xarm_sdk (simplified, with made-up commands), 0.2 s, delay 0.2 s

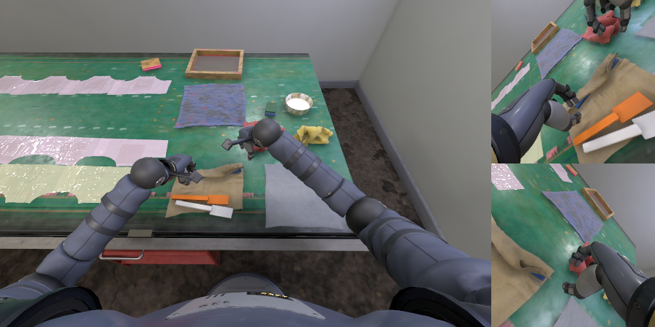R 572 -5 937, 1 0 -100, 94 34 0, 42, tips 15 19 124, 23 76 125, 6 76 125, -10 40 66, -21 39 60. L 469 192 922, 0 -1 -100, -99 13 0, 18, tips 15 -32 123, 23 -65 125, 6 -65 124, -10 -40 65, -22 -39 59. Base. Head 0 55. Camera 122 0 1504, 57 0 -82, 0 -100 0
right.set_servo_cartesian([572.1, -4.6, 937.4, 179.8, 0.4, 110.0])
right.set_gripper_position(373)
right.move_thumb(14.9, 18.5, 124.2)
right.move_index(23.4, 75.6, 125.3)
right.move_middle(6.4, 75.7, 125.2)
right.move_ring(-9.7, 40.0, 66.0)
right.move_little(-21.2, 38.7, 59.8)
left.set_servo_cartesian([468.7, 192.0, 922.1, -179.8, -0.3, -97.7])
left.set_gripper_position(158)
left.move_thumb(15.5, -32.3, 123.2)
left.move_index(23.4, -65.5, 124.7)
left.move_middle(6.3, -64.7, 124.4)
left.move_ring(-9.7, -40.0, 64.6)
left.move_little(-21.6, -38.8, 58.5)
base.move(0.0, 0.0, 0.0)
head.move(0.0, 55.0)

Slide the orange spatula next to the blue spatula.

right.set_servo_cartesian([572.1, -4.9, 937.2, 179.7, 0.4, 110.0])
right.set_gripper_position(375)
right.move_thumb(15.1, 18.7, 124.3)
right.move_index(23.4, 75.7, 125.2)
right.move_middle(6.4, 75.8, 125.2)
right.move_ring(-9.8, 40.0, 66.5)
right.move_little(-20.5, 38.7, 59.3)
left.set_servo_cartesian([432.8, 166.1, 892.3, -179.8, -0.3, -92.3])
left.set_gripper_position(241)
left.move_thumb(15.4, -25.5, 124.5)
left.move_index(23.4, -67.4, 125.4)
left.move_middle(6.3, -67.3, 125.1)
left.move_ring(-9.9, -40.1, 65.8)
left.move_little(-21.4, -38.6, 59.3)
